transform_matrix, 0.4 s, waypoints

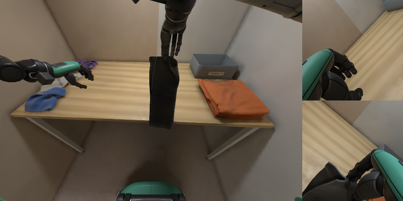R 538 -54 336, -1 1 -100, 100 -5 -1, 0, tips 15 38 124, 21 52 126, 6 52 125, -12 47 122, -28 49 109. L 521 294 225, 32 -14 -94, -85 40 -35, 31, tips 15 -24 124, 21 -69 125, 4 -69 125, -13 -70 122, -28 -72 109. Base. Head 0 39. Camera 138 0 500, 69 0 -72, 0 -100 0
right matrix: 0.055 0.998 -0.012 0.538 0.998 -0.055 0.005 -0.054 0.004 -0.013 -1.000 0.336; gripper: 0.000; thumb: 0.015 0.038 0.124; index: 0.021 0.052 0.126; middle: 0.006 0.052 0.125; ring: -0.012 0.047 0.122; little: -0.028 0.049 0.109
left matrix: -0.418 -0.849 0.323 0.521 -0.909 0.395 -0.136 0.294 -0.012 -0.350 -0.936 0.225; gripper: 0.031; thumb: 0.015 -0.024 0.124; index: 0.021 -0.069 0.125; middle: 0.004 -0.069 0.125; ring: -0.013 -0.070 0.122; little: -0.028 -0.072 0.109
base: 0.000 0.000 0.000
head: 0.001 0.681

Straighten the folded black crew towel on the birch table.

right matrix: 0.052 0.999 -0.003 0.521 0.999 -0.052 0.005 -0.052 0.004 -0.003 -1.000 0.347; thumb: 0.022 0.081 0.098; index: 0.019 0.025 0.112; middle: 0.005 0.039 0.118
left matrix: -0.417 -0.849 0.324 0.521 -0.909 0.395 -0.135 0.294 -0.013 -0.350 -0.936 0.225
